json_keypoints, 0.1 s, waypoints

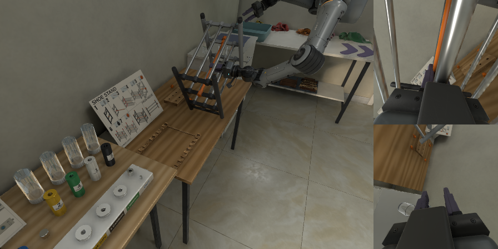R 520 -253 468, 67 55 -50, 37 34 87, 40. L 540 344 326, 100 -3 -1, -2 -49 -87, 15. Base. Camera 150 1498 862, 34 -71 -62, -90 -43 0
{"right": {"points": [439.0, -318.6, 528.1, 508.5, -263.1, 442.2, 530.6, -242.8, 494.1]}, "left": {"points": [419.9, 347.6, 327.5, 539.4, 335.6, 310.9, 540.2, 352.7, 341.3]}, "base": [0.0, 0.0, 0.000]}

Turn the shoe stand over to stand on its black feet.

{"right": {"points": [439.8, -318.1, 527.4, 509.4, -262.6, 441.6, 531.4, -242.3, 493.5]}, "left": {"points": [421.1, 338.6, 336.6, 540.8, 328.2, 329.0, 541.3, 342.4, 343.1]}, "base": [0.0, -0.1, 0.000]}
